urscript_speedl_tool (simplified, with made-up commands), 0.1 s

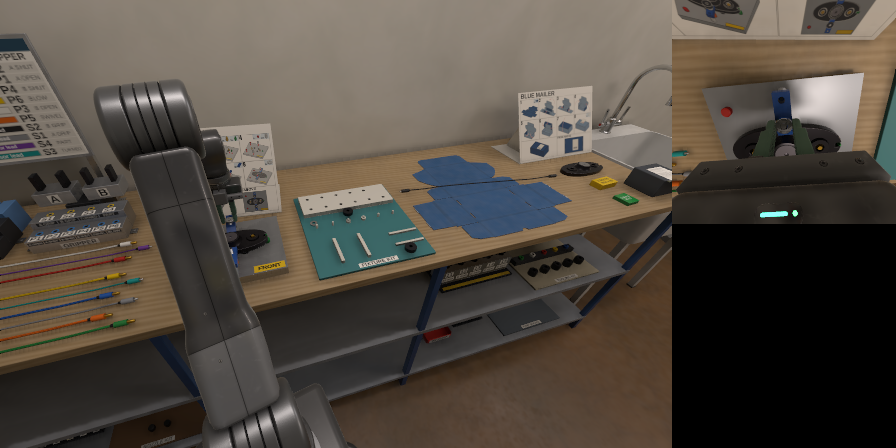R -317 533 679, 0 100 0, 96 0 28, 23. Camera 627, 0 63 77, 100 0 0

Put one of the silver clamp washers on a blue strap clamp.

speedl(in_tool([-0.001, 0.000, 0.034, 0.00, 0.00, 0.00]), a=5)
rq_move(226)
